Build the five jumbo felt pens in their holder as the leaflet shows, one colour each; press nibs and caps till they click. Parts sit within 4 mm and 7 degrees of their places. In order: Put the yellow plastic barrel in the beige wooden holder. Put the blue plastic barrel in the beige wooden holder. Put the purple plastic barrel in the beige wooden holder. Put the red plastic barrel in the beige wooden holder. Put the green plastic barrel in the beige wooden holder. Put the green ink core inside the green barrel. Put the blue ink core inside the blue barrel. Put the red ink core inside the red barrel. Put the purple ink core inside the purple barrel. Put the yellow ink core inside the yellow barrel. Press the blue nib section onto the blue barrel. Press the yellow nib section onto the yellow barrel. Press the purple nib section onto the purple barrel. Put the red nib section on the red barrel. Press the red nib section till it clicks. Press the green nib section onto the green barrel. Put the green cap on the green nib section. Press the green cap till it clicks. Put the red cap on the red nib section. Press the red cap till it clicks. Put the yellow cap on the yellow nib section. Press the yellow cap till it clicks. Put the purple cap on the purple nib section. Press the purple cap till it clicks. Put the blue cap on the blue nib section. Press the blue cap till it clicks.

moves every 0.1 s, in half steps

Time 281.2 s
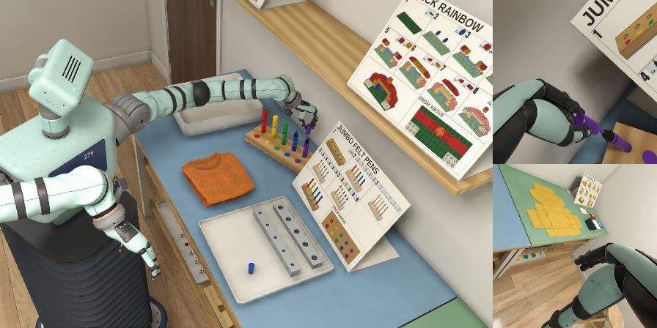C543 R453718407500600500581500442081t513490603i518589604m503590605e364670392 L570773602511599498404509473012t513471605i518444607m503449606e470743604

L500506500
L500516500
L499520498
L497520499
L496520500
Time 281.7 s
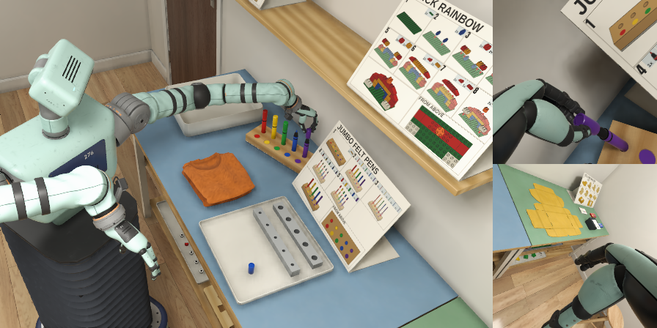C543 R453718407500600500581500442081t513490603i518589604m503590605e364670392 L570777602510599497404509473012t513471605i518444607m503449606e470745603

L497518499
L497516499
L497512499
L497506499
hold
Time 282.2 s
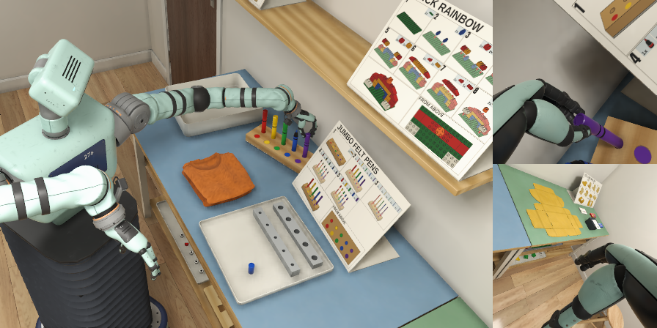C543 R453718407500600500581500442081t513490603i518589604m503590605e364670392 L570783602510599498404509473012t513471605i518444607m503449606e469748603

hold
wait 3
L495494498
hold
L497494499
hold
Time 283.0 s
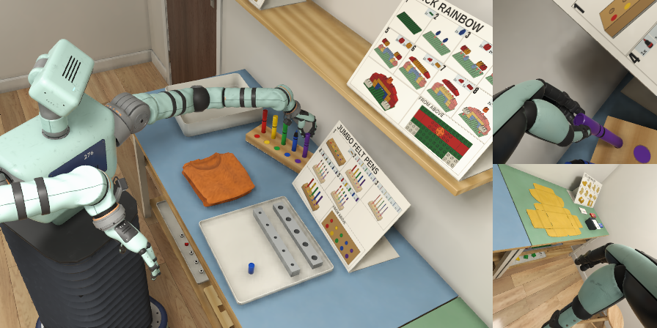C543 R453718407500600500581500442081t513490603i518589604m503590605e364670392 L570783602511599498404509473012t513471605i518444607m503449606e469748603

hold
Lt499499500i500503500m500503499
Lt499500500i500501500m500501500
Lt500501500i500499500m500499500
Li500498500m500498500
Lt500501500i500497500m500498500
